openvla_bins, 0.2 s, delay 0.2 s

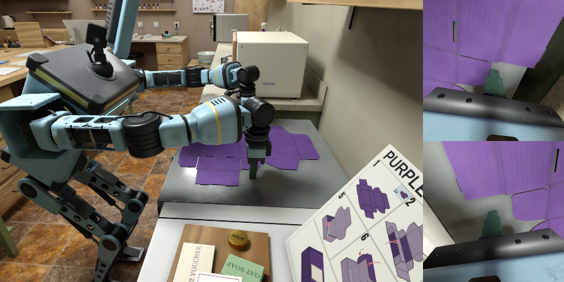R 128 105 812, 0 89 46, 8 -46 88, 0. L 151 -88 1168, 0 87 49, 6 -49 87, 0. Base. Camera 491, 0 -88 -48

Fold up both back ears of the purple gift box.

128 128 128 128 128 128 0 127 132 120 128 128 128 0 128 128 128
